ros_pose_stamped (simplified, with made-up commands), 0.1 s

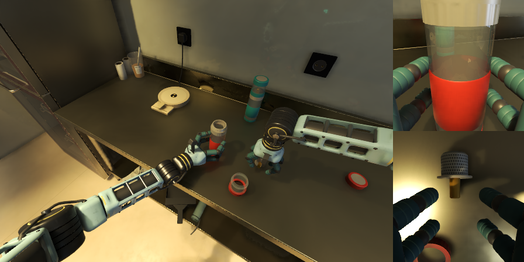R 457 -271 58, 10 -8 -99, -59 -81 0, 39, tips 19 -27 131, 19 28 131, -19 28 131, -19 -28 131. L 565 -123 72, 56 -83 0, -83 -56 0, 50, tips 19 34 131, 19 -32 131, -19 -32 131, -19 34 131. Base. Camera 133 -8 588, 69 -6 -72, -9 -100 0
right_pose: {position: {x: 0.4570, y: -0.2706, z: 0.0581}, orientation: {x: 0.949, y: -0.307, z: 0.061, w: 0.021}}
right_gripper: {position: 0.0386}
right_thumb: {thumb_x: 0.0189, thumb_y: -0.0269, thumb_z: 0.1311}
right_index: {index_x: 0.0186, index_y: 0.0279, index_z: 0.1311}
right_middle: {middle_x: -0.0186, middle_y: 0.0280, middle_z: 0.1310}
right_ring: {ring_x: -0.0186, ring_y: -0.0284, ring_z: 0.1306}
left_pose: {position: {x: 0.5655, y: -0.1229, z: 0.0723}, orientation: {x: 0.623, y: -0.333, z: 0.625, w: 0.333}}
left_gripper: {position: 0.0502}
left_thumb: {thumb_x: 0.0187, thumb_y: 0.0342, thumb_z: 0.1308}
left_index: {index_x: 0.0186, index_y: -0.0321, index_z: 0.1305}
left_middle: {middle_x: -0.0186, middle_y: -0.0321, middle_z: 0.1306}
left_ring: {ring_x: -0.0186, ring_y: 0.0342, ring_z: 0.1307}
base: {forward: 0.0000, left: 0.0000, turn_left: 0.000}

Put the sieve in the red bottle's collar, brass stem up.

right_pose: {position: {x: 0.4547, y: -0.2630, z: 0.0363}, orientation: {x: 0.949, y: -0.307, z: 0.062, w: 0.020}}
right_gripper: {position: 0.0296}
right_thumb: {thumb_x: 0.0189, thumb_y: -0.0219, thumb_z: 0.1311}
right_index: {index_x: 0.0186, index_y: 0.0229, index_z: 0.1311}
right_middle: {middle_x: -0.0186, middle_y: 0.0230, middle_z: 0.1310}
right_ring: {ring_x: -0.0186, ring_y: -0.0244, ring_z: 0.1306}
left_pose: {position: {x: 0.5658, y: -0.1229, z: 0.0708}, orientation: {x: 0.623, y: -0.334, z: 0.625, w: 0.331}}
left_gripper: {position: 0.0351}
left_thumb: {thumb_x: 0.0186, thumb_y: 0.0056, thumb_z: 0.1234}
left_index: {index_x: 0.0196, index_y: 0.0109, index_z: 0.1105}
left_middle: {middle_x: -0.0176, middle_y: 0.0118, middle_z: 0.1096}
left_ring: {ring_x: -0.0176, ring_y: -0.0109, ring_z: 0.1098}
base: {forward: -0.0001, left: 0.0000, turn_left: 0.000}
